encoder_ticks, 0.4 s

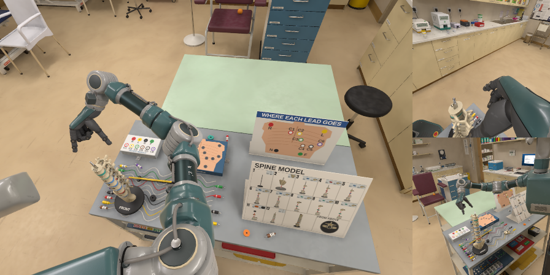R joints 69 14 -53 65 102 -94 -27, 529 65 386, -49 5 -87, 8 100 1, 68, tips 15 -10 124, 15 104 124, 7 43 74, -10 40 66, -21 39 59. Torso joints 874. Base. Camera 21 -208 969, 56 -15 -82, -32 -94 -5
2829,2204,1446,2790,3208,976,1741,68,15,-10,124,15,104,124,7,43,74,-10,40,66,-21,39,59,874,0,0,2048

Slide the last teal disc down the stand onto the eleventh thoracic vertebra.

2823,2219,1451,2809,3207,979,1746,63,15,-2,125,15,101,126,7,43,75,-10,41,66,-21,39,60,874,0,0,2048
